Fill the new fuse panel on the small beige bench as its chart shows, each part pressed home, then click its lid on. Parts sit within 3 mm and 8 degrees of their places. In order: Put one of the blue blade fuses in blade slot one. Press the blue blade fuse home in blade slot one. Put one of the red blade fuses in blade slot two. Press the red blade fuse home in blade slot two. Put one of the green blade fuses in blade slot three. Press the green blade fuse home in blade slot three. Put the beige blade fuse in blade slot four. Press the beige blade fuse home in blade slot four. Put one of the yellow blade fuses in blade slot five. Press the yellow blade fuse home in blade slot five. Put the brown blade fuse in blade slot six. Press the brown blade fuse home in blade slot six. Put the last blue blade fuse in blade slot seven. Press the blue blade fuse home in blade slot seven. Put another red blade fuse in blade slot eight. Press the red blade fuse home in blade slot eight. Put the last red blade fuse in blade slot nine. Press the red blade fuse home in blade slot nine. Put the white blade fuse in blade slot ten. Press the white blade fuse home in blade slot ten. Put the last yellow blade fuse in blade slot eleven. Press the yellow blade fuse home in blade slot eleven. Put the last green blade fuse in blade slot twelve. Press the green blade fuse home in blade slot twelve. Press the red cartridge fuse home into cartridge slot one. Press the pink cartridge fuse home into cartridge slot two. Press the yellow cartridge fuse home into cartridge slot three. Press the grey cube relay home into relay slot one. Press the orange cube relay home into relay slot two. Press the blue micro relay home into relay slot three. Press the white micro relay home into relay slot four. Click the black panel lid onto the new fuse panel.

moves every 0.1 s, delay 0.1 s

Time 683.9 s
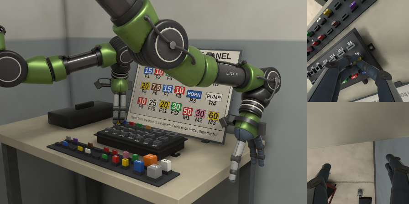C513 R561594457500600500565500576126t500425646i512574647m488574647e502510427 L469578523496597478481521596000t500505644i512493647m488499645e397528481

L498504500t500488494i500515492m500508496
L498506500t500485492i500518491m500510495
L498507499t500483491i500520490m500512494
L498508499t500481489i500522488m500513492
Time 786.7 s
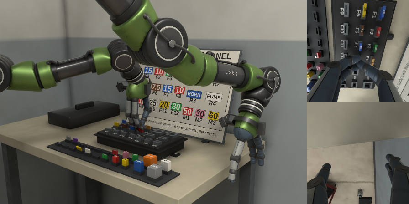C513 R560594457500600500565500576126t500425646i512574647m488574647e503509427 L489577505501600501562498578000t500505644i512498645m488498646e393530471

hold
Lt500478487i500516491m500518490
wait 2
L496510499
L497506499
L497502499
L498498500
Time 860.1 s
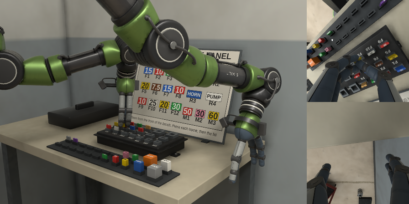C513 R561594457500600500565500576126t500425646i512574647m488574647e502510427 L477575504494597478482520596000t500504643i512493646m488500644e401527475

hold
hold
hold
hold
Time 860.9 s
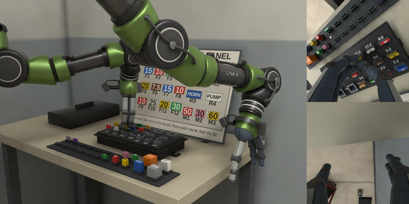C513 R561594457500600500565500576126t500425646i512574647m488574647e502510427 L478577505495597478481521596000t500504643i512493646m488500644e401527476

L498503500
L499503499
L499503499
L498503500
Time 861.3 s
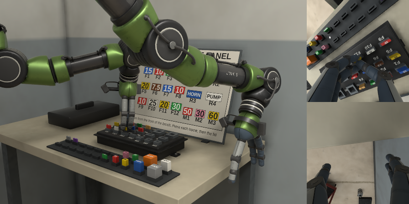C513 R561594457500600500565500576126t500425646i512574647m488574647e502510427 L478578505495597477481521596000t500504643i512493646m488500644e401527476

L498505500
L498507500
L498508500
L498508500
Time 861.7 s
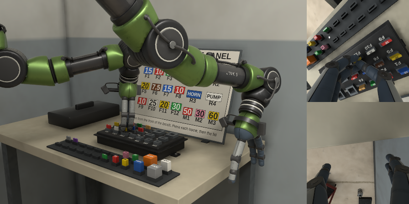C513 R560594457500600500565500576126t500425646i512574647m488574647e502510427 L478579505495597477481521596000t500503643i512493646m488500644e401527476

L497508499t500480489i500525486
L497509499
L497509499
L497509499
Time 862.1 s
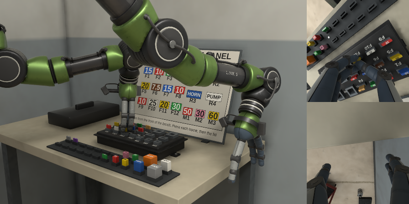C513 R560594457500600500565500576126t500425646i512574647m488574647e502510427 L478579505495597477481521596000t500503642i512493646m488500644e401527476

L497509499t500479486i500522488
L497509499
L497509499
L498508499t500482489i500524488
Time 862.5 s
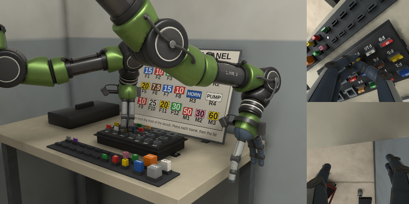C513 R560594457500600500565500576126t500425646i512574647m488574647e502510427 L477580505495597477481521596000t500500640i512492646m488501643e401527476

hold
hold
Lt500484491i500526486
L499507499
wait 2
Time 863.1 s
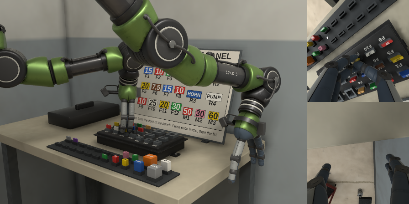C513 R560594457500600500565500576126t500425646i512574647m488574647e502510427 L477580505495597477481522596000t500499640i512491647m488501643e401527476

Lt500483490i500524487
L500506499
L500502499
L500497499
L500497499
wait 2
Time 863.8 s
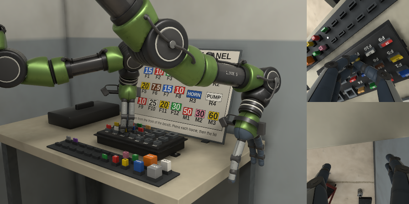C513 R561594457500600500565500576126t500425646i512574647m488574647e502510427 L477580505495597477481522596000t500499640i512491647m488501643e401527476

hold
L500499500t500487493i500520490m500510495
L500499501t500491496i500517493m500506497
Lt500494498i500514494m500504498
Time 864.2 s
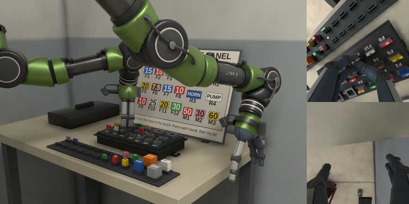C513 R561594457500600500565500576126t500425646i512574647m488574647e502510427 L477580505495597477481521596000t500500640i512491647m488501643e401527476

L500500501t500496499i500510496m500503499
Lt500498499i500504498m500502499
Lt500500499i500500499m500500499
Lt500502499i500498499m500499499
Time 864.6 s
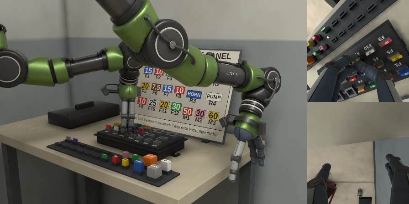C513 R561594457500600500565500576126t500425646i512574647m488574647e502510427 L478580505495597477481521596000t500501641i512490648m488499644e401527476

Lt500503499i500497499m500498499
Lt500504500i500497499m500496500
Lt500503501
Lt500503501i500498500
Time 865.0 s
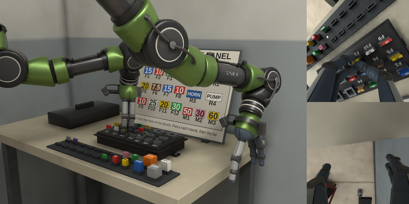C513 R561594457500600500565500576126t500425646i512574647m488574647e502510427 L478580505495597477481521596000t500502640i512487647m488498643e401527476

hold
Lm500496501
Lt500503501
hold
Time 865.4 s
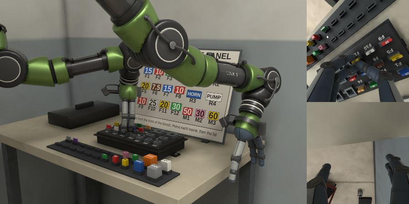C513 R561594457500600500565500576126t500425646i512574647m488574647e502510427 L478580505495597477481521596000t500503640i512485647m488498642e401527476

Li500501500m500496502
hold
Lt500506503m500493503
Lt500510504i500499500m500491503
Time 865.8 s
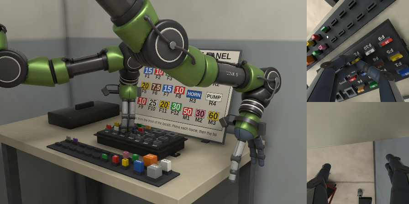C513 R561594457500600500565500576126t500425646i512574647m488574647e502510427 L478580505495597477481521596000t500505641i512485647m488494644e401527476

Lt500510504m500491502
hold
Lt500504501
L498498500t500502501
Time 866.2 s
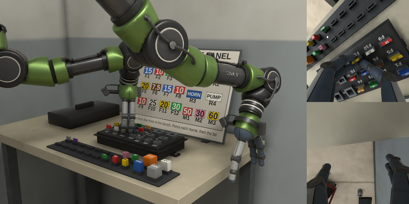C513 R561594457500600500565500576126t500425646i512574647m488574647e502510427 L478580505495597477481521596013t500515645i512485647m488486646e401527476

L498497499
L498496499
hold
hold
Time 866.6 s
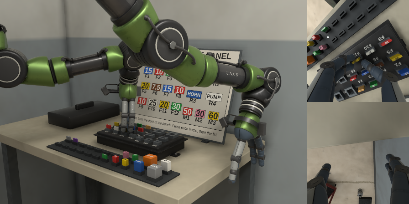C513 R561594457500600500565500576126t500425646i512574647m488574647e502510427 L478579505495597477481521596015t500517645i512484647m488484646e401527476

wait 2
Lt500498499i500503499m500501500
Lt500495498i500505498m500504499
L499498500t500499500i500502500m500501500
L499494500t500497499i500503499m500503499
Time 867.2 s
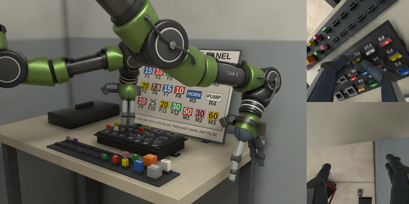C513 R561594457500600500565500576126t500425646i512574647m488574647e502510427 L478579505495597477481521596010t500514644i512488646m488486646e401527476

L499491500501503499500t500495499i500504499m500504499
L498490500502508499500t500501500i500501500m500500501
L498492499503513498500t500498500i500502500m500502500
L498494498504517497500t500503502i500497501m500498501
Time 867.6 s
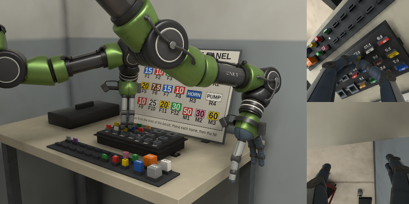C513 R561594457500600500565500576126t500425646i512574647m488574647e502510427 L478576505495598479488520597007t500513644i512489646m488488646e400527475

L497496498505520496500
L497497498505522496500t500502501
L497497498505523496500
L496498498505524496500
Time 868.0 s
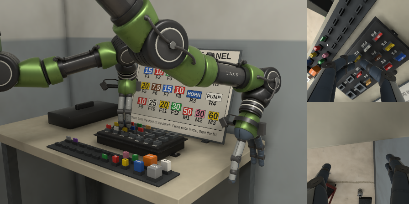C513 R561594457500600500565500576126t500425646i512574647m488574647e502510427 L477575505494599486513514598010t500514646i512487646m488487646e395530473

L497498498506524496500
L497498498506524496500
L497497498505523496500
L497497498505522496500
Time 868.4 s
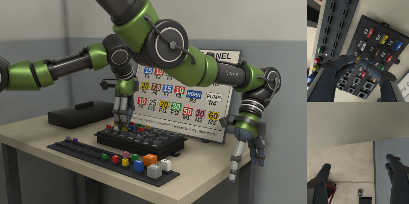C513 R561594457500600500565500576126t500425646i512574647m488574647e502510427 L477575504496600494540507591010t500514646i512487646m488487646e389532471

L496498498504521496500
L496498498504519496500
L497498498503515497500
L498498499502509498500
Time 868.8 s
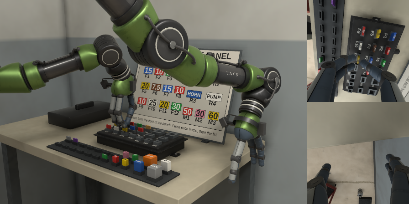C513 R561594457500600500565500576126t500425646i512574647m488574647e502510427 L476574504499600499560501580010t500514646i512487646m488487646e383533469

hold
hold
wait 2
L498500499t500495500i500505500m500505500
L498501499
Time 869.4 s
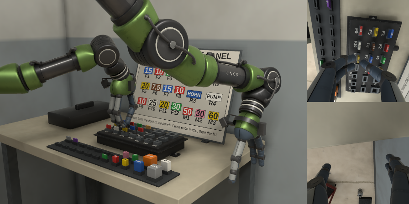C513 R561594457500600500565500576126t500425646i512574647m488574647e502510427 L476574504500600500563500578010t500514646i512487646m488487646e383533469

L498503499t500495500m500505500
L499504500t500495500i500505500m500505500
L499504500t500495500i500505500m500505500
L499504500t500494497i500504498m500505498
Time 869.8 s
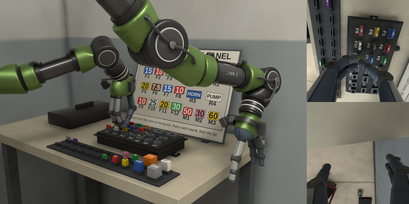C513 R561594457500600500565500576126t500425646i512574647m488574647e502510427 L476575503500600500562500578000t500508646i512493647m488493647e382533469

L498503500t500485493i500511495m500512495
L498504499t500478487i500518491m500518491
L498505499t500477486i500519490m500519490
L497506499
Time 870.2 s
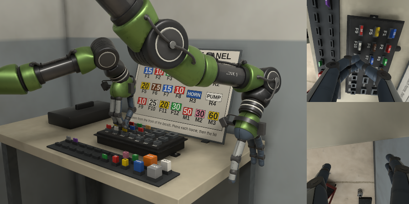C513 R560594457500600500565500576126t500425646i512574647m488574647e502510427 L476576503500600500562500578000t500503644i512496645m488496646e382533469

L497507499
L497509500
L498509500
L498510500
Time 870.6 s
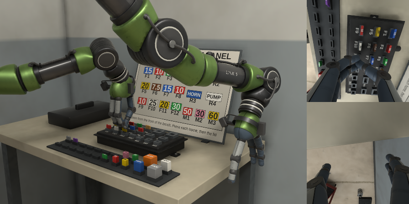C513 R560594457500600500565500576126t500425646i512574647m488574647e502509427 L476576503500600501562499578000t500503643i512496645m488496646e382533469

hold
hold
L497511500
hold
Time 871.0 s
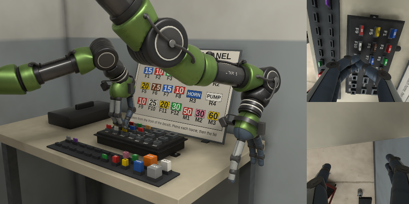C513 R560594457500600500565500576126t500425646i512574647m488574647e503509427 L476576503501600501562499578000t500503643i512496645m488496646e382533469

L497513499
hold
L497514499
L497512499
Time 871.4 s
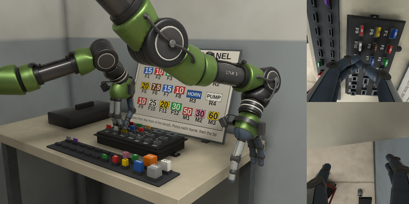C513 R560594457500600500565500576126t500425646i512574647m488574647e503509427 L476577503501600501562499578000t500503643i512496645m488496646e382534469

L497513499
L497514499
hold
hold
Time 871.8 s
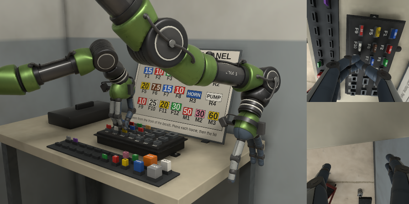C513 R560594457500600500565500576126t500425646i512574647m488574647e503509427 L476577504501600501562499578000t500503644i512496645m488496645e382533469

hold
L497510498
L497506498
L498502499
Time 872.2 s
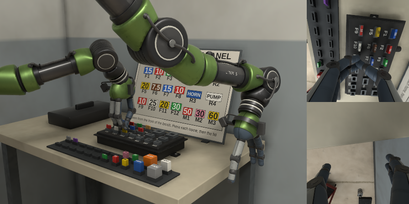C513 R560594457500600500565500576126t500425646i512574647m488574647e503509427 L476577504501600500562499578000t500503644i512496645m488496645e382534469

L499498499
L499495499
L499492499t500479487i500518491m500518491
L499490499t500486491i500511494m500511494
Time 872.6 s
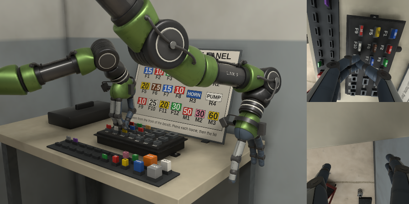C513 R561594457500600500565500576126t500425646i512574647m488574647e502510427 L476576504499600500562500578000t500503644i512496646m488497646e382534469

L499490499t500500498i500499498m500499498
L498494500t500512502i500490501m500490501
L498498500t500513503i500489502m500489502
hold
